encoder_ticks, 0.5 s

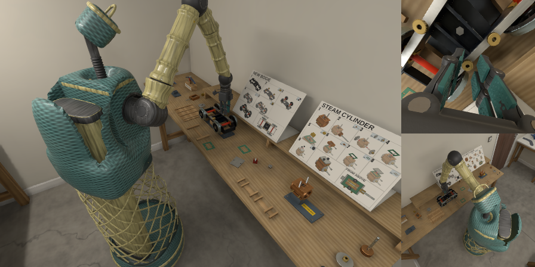R joints 146 9 -15 120 0 -24 83, 606 -390 128, 0 -2 -100, 99 -17 1, 24. Torso joints 725. Base. Camera -593 -818 883, 71 37 -60, 44 -90 -4
3712,2154,1882,3419,2044,1773,2991,24,725,0,0,2048

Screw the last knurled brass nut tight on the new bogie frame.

3734,2271,1949,3418,1732,1743,2547,24,725,0,0,2048
